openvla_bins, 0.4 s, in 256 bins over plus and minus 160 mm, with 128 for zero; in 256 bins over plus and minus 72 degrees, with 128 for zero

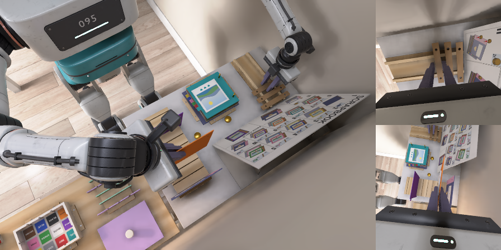R -23 68 569, 32 9 94, 52 81 -26, 5. L 324 -163 952, -4 33 94, 52 81 -26, 25. Base. Camera 859, 4 -33 -94

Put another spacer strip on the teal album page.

128 128 128 128 128 128 0 128 128 128 128 128 128 18 128 128 128
